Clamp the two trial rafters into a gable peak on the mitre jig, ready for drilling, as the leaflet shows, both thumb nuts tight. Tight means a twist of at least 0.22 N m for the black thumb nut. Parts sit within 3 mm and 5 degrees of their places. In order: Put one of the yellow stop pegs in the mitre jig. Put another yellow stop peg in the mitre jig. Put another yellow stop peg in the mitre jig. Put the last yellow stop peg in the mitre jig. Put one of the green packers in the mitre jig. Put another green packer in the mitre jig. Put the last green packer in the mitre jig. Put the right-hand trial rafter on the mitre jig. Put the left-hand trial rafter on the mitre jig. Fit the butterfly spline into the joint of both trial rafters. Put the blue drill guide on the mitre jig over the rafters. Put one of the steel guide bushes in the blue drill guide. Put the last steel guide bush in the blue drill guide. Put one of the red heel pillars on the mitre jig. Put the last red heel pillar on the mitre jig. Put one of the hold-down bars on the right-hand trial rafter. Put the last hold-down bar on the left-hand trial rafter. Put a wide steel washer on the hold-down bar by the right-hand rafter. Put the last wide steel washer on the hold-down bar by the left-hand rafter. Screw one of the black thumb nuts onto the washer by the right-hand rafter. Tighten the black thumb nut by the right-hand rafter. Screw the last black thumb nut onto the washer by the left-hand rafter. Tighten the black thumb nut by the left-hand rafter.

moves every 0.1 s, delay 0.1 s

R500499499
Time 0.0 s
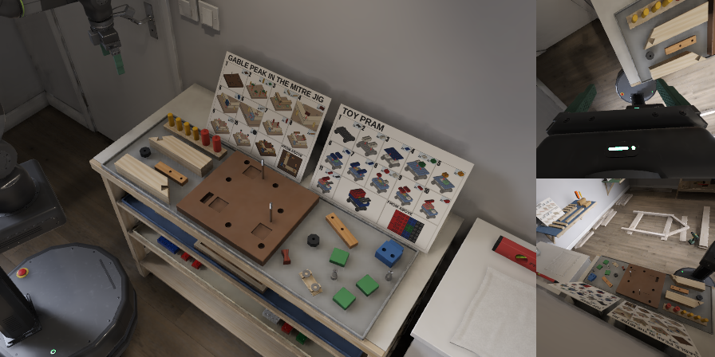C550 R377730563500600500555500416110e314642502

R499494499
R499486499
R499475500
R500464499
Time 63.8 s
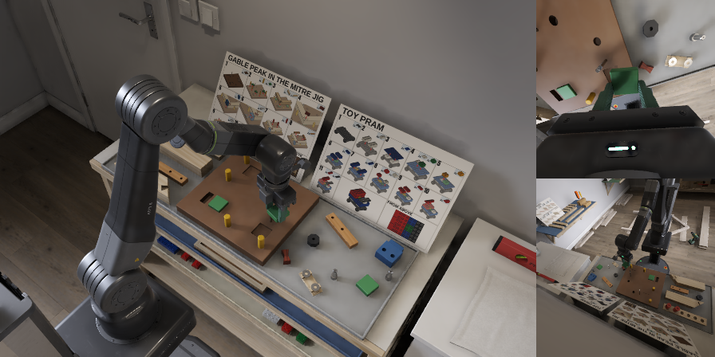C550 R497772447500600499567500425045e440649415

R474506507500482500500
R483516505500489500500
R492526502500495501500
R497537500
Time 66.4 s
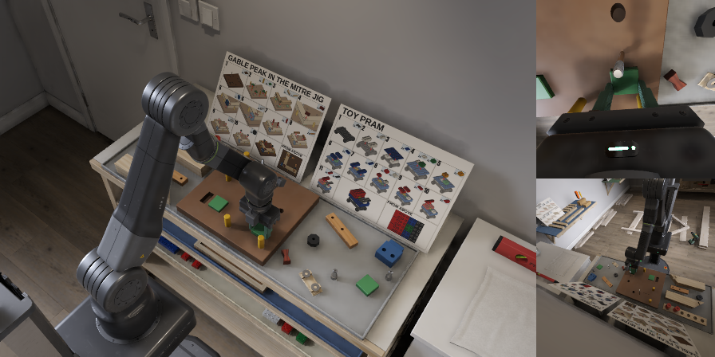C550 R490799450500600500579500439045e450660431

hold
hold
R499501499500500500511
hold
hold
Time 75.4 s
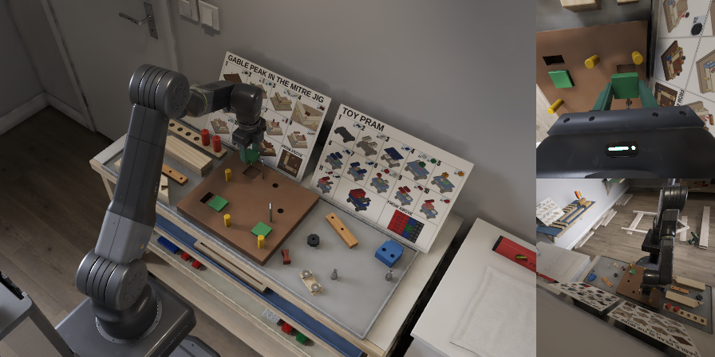C550 R483787511500600499561501579045e439672455

R500523498
R500511498
hold
hold
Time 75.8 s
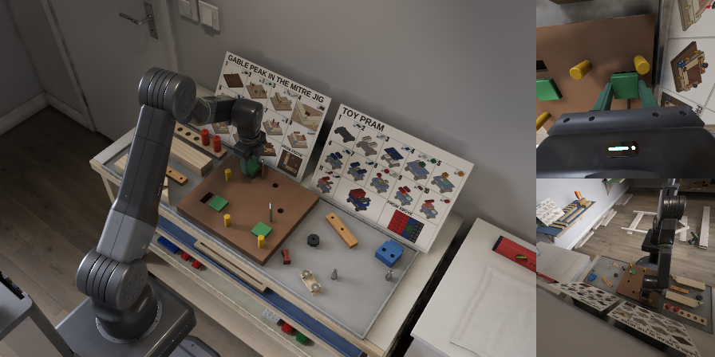C550 R483796511500600499561501579045e440675457

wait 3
R500499498
hold
hold
R500500499
hold
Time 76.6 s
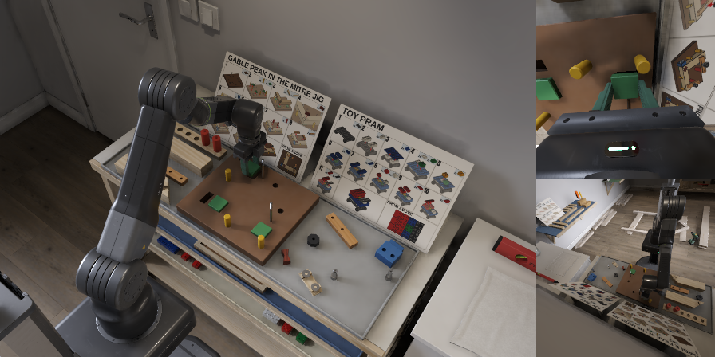C550 R483796510500600499561500579045e440675457

hold
R501502500
R503506501
R502507500
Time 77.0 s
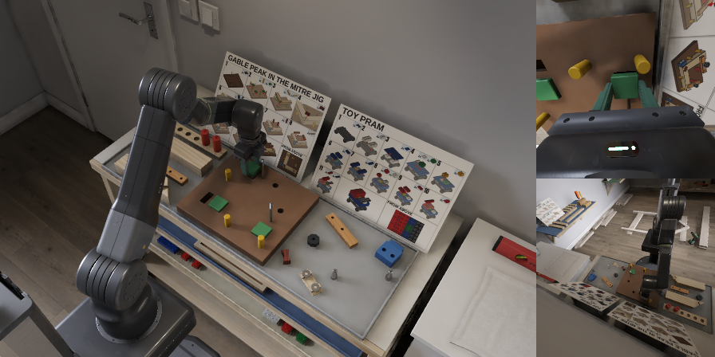C550 R483797511500600499561501579045e441676458

R500506500
R500505499
R500505499
R500503499
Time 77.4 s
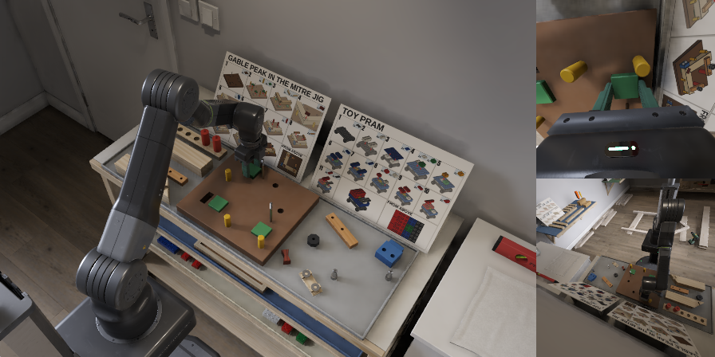C550 R484800511500600499561500579045e442678459

hold
hold
R500502499501500500511
hold
hold
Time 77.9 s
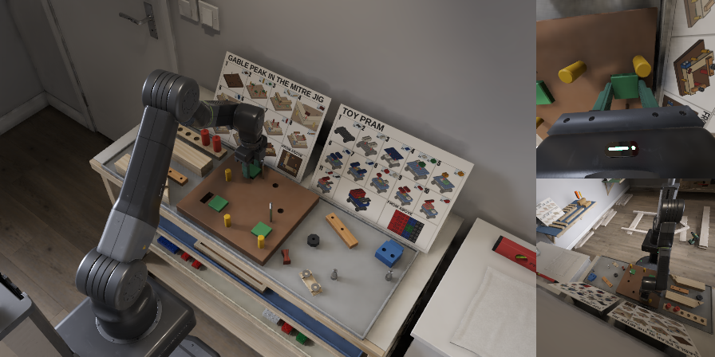C550 R484801511500600500561500579051e442678459

hold
R499495499
R499485499
R499475499500500499528
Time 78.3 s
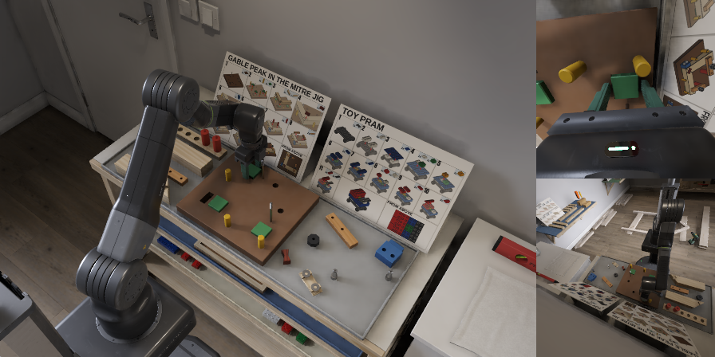C550 R484798511500600500561500579056e441676458

R499469499
R491470502
R478474507
R464480512
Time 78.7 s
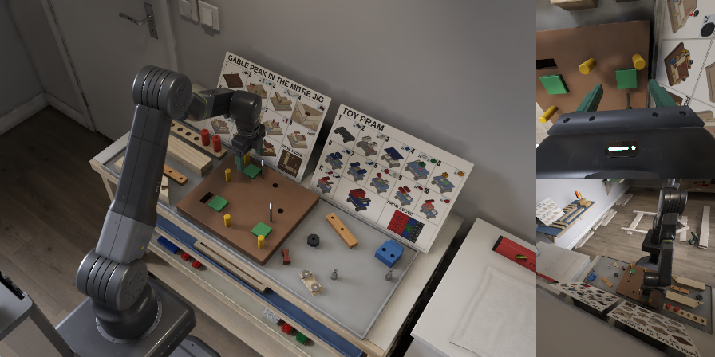C550 R479786512501600500561500579084e436670453

R454486514
R450491515500500501500
R449495516
R449499517
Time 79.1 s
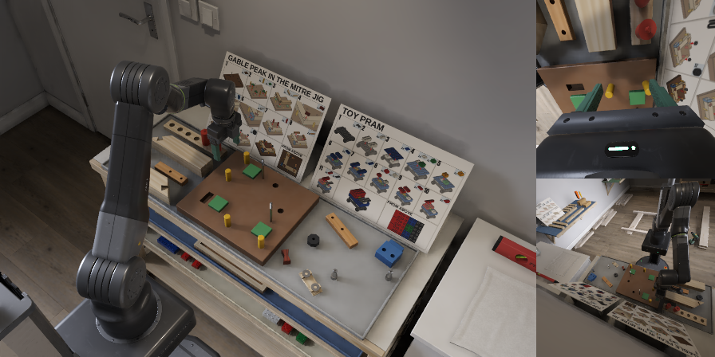C550 R456782520500600500561500579084e425667454

R449503516
R451508515
R455515514
R466519511
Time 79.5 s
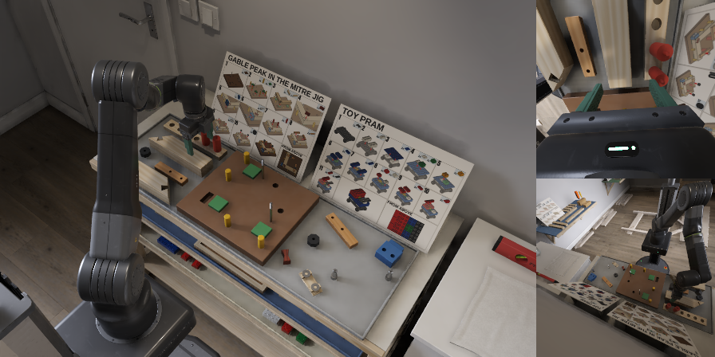C550 R437786527500600500561500579084e414669458

R481519506
R492514501
R498506499
hold
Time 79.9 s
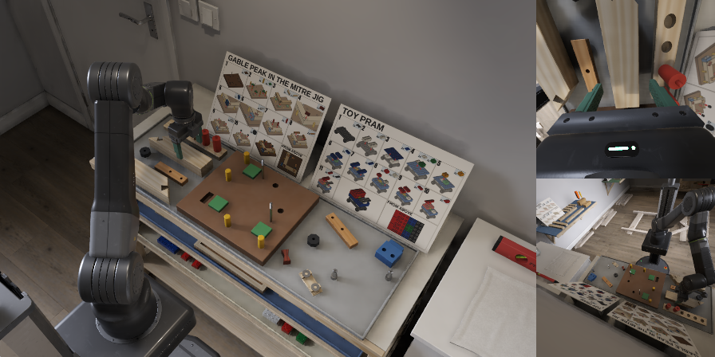C550 R432792529500600500561500579084e411672462

R500499499
hold
R497501501
R491504505
R485507509
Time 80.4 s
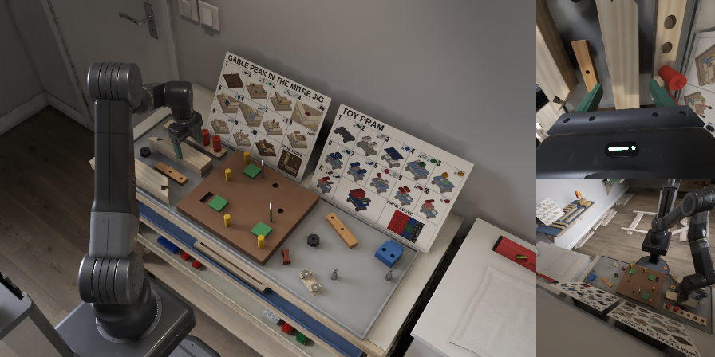C550 R431793529500600500561500579084e411673463

R482509511
R485511510
R492516504
R499518500
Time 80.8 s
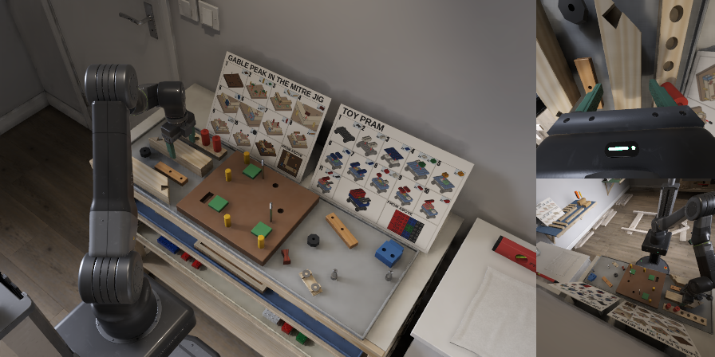C550 R424798534500600500561500579084e407678467

R501517499
R501511499
hold
hold
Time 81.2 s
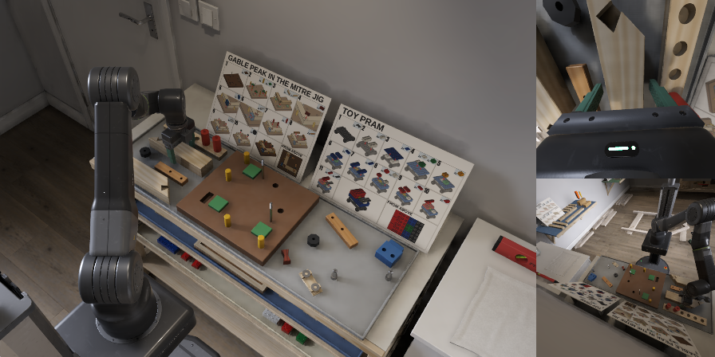C550 R424804534500600500561500579084e407681469

R500499499501500500460
R500499499501500500460
R500499499500500500460
R500499499500500500460
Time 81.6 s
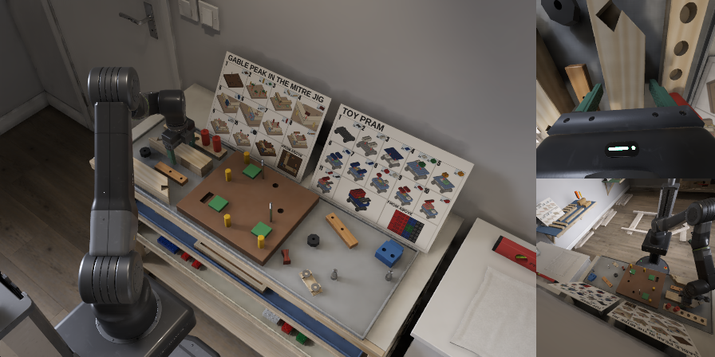C550 R424804534500600500561500579071e407681469

R500499499500500500460
R500499499500500500490
R500499499500500500490
R500499499500500500490
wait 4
R501489498
R502477496
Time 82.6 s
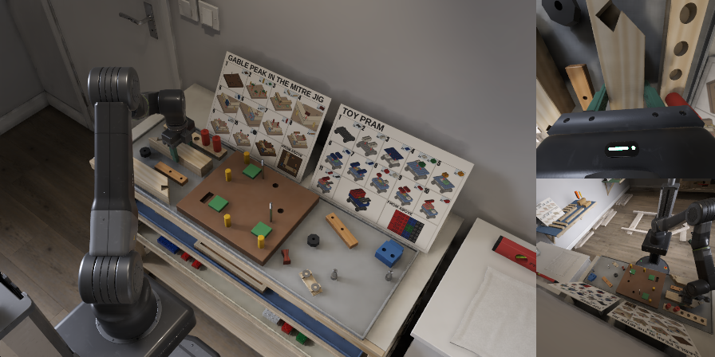C550 R424804534500600500561500579058e407680469

R508465488
R515457480
R521458471
R525464465
